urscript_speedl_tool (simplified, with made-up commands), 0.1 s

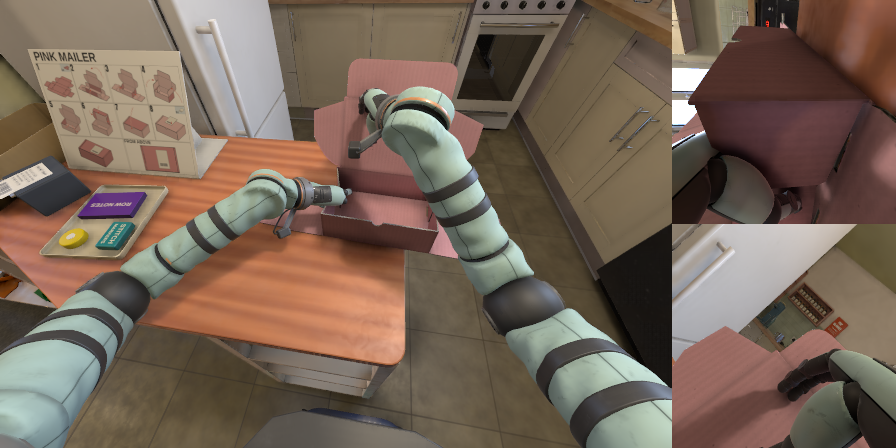R 54 278 473, -10 85 52, -16 -53 83, 58, tips 13 4 105, 18 74 106, 4 76 105. L -6 440 425, 22 73 65, -97 21 9, 0, tips 10 -34 103, 18 -42 106, 2 -43 104. Base. Head 9 38. Camera 1264, -3 78 62, 100 3 0

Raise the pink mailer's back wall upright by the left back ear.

right: speedl(in_tool([-0.145, -0.159, -0.101, -0.14, 0.15, -0.21]), a=5)
right: rq_move(69)
right: set_thumb([0.000, 0.000, 0.000])
right: set_index([0.000, 0.000, 0.000])
right: set_middle([0.000, 0.000, 0.000])
left: speedl(in_tool([0.001, -0.005, -0.001, 0.00, 0.00, 0.00]), a=5)
left: rq_move(255)
left: set_thumb([0.000, 0.000, 0.000])
left: set_index([0.000, 0.000, 0.000])
left: set_middle([0.000, 0.000, 0.000])
set_base([0.000, 0.000, 0.00])
set_head([0.00, 0.00])
